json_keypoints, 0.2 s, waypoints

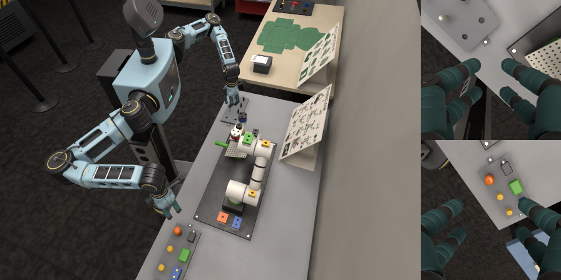R 220 -460 1075, 0 0 -100, 77 -64 0, 58, tips 18 -37 131, 19 37 131, -19 37 131, -19 -37 131. L 341 232 948, -1 0 -100, 63 -77 0, 21, tips 19 19 131, 19 -19 131, -19 -18 131, -19 18 131. Base. Camera 486 -736 1896, -17 58 -80, 98 21 -6
{"right": {"points": [219.2, -460.3, 1194.9, 189.8, -434.6, 1075.0, 249.5, -484.8, 1074.9], "thumb": [18.5, -37.2, 130.7], "index": [18.6, 37.0, 130.6], "middle": [-18.6, 37.3, 130.5], "ring": [-18.6, -37.1, 130.6]}, "left": {"points": [342.0, 232.3, 1067.6, 354.2, 215.9, 947.6, 328.1, 247.7, 947.6], "thumb": [18.8, 18.7, 131.2], "index": [18.6, -18.6, 131.1], "middle": [-18.6, -18.0, 130.9], "ring": [-18.6, 18.5, 131.0]}, "base": [0.0, 0.0, 0.000]}

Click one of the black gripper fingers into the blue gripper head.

{"right": {"points": [219.8, -460.3, 1194.7, 189.9, -434.8, 1074.8, 249.6, -485.2, 1074.7], "thumb": [18.5, -37.7, 130.7], "index": [18.6, 37.1, 130.6], "middle": [-18.6, 38.2, 130.6], "ring": [-18.6, -37.7, 130.6]}, "left": {"points": [349.9, 279.4, 1020.3, 366.0, 266.2, 900.3, 334.0, 292.2, 900.2], "thumb": [18.8, 18.9, 131.2], "index": [18.6, -19.0, 131.5], "middle": [-18.6, -19.0, 131.5], "ring": [-18.6, 18.1, 131.4]}}
